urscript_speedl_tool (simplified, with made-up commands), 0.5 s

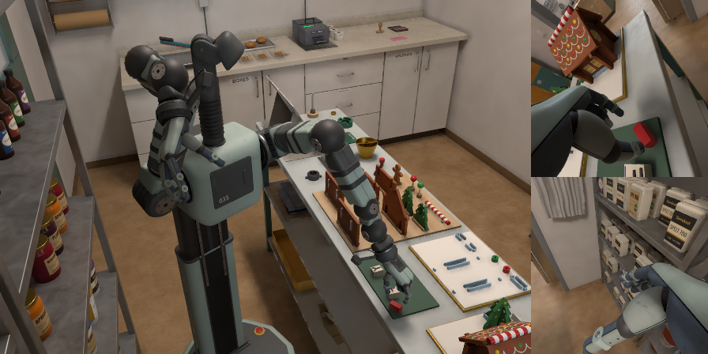R -135 424 691, 61 74 -28, -57 16 -81, 81, tips 13 -10 103, 18 89 104, 3 90 105, -11 90 102. L 314 995 941, 0 100 -1, -71 1 70, 28, tips 13 -12 104, 13 -67 105, 6 -37 62, -8 -34 56. Base. Camera 1048, -3 53 85, 100 6 0

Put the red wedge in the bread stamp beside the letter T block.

right: speedl(in_tool([0.000, 0.001, 0.000, 0.00, 0.00, 0.00]), a=5)
right: rq_move(0)
right: set_thumb([0.000, 0.000, 0.000])
right: set_index([0.000, 0.000, 0.000])
right: set_middle([0.000, 0.000, 0.000])
right: set_ring([0.000, 0.000, 0.000])
left: speedl(in_tool([-0.003, 0.003, 0.029, 0.00, 0.00, 0.00]), a=5)
left: rq_move(167)
left: set_thumb([0.000, 0.000, 0.000])
left: set_index([0.000, 0.000, 0.000])
left: set_middle([0.000, 0.000, 0.000])
left: set_ring([0.000, 0.000, 0.000])
set_base([0.000, 0.000, 0.000])
